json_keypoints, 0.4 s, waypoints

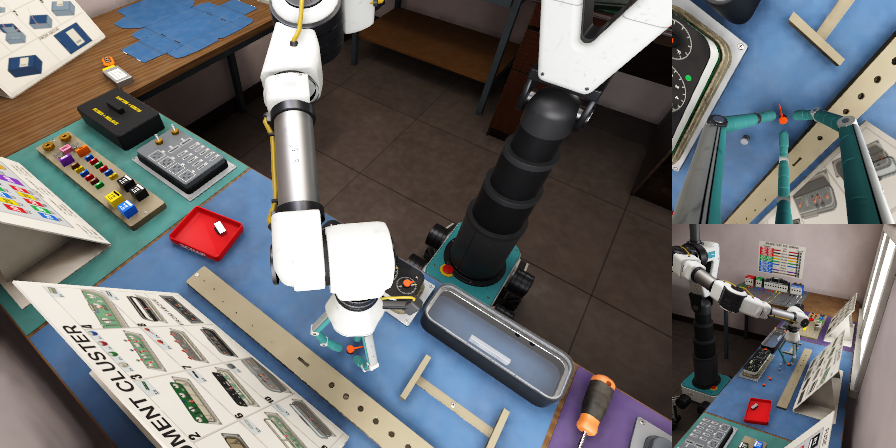R 603 -68 21, 0 0 -100, 99 12 0, 30, tips 0 -21 199, 19 11 199, -19 10 199. Base. Camera 811 62 684, -49 -38 -79, -62 78 0
{"arm": {"points": [602.3, -67.4, 141.5, 577.7, -70.9, 21.5, 627.3, -64.8, 21.5], "thumb": [0.0, -21.0, 199.3], "index": [18.5, 11.0, 199.2], "middle": [-18.9, 10.5, 199.0]}, "base": [0.0, 0.0, 0.000]}

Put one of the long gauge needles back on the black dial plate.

{"arm": {"points": [603.0, -68.0, 129.9, 584.3, -71.3, 9.9, 622.0, -65.0, 9.9], "thumb": [0.0, -13.3, 199.3], "index": [12.5, 8.0, 199.2], "middle": [-14.4, 8.5, 198.9]}, "base": [-0.1, 0.1, 0.000]}
